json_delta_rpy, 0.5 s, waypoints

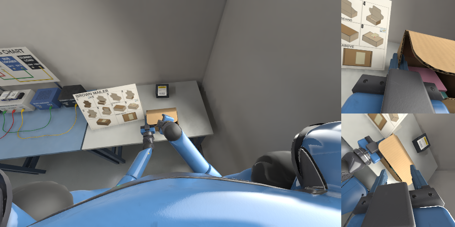R 448 -1 251, 65 18 -73, 73 -41 55, 65. L 562 107 118, 100 1 -1, 1 -100 1, 6. Base. Camera 98 -8 901, 52 -6 -85, -12 -99 0

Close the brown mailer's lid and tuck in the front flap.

{"right": {"position": {"x": 60.1, "y": 52.6, "z": -5.6}, "rotation": {"roll": -14.9, "pitch": 11.3, "yaw": 9.1}}, "left": {"position": {"x": 0.1, "y": 0.2, "z": -0.4}, "rotation": {"roll": -0.3, "pitch": 0.0, "yaw": 0.0}, "grip": 0.00}, "base": {"forward": -0.1, "left": 0.0, "turn_left": 0.0}}
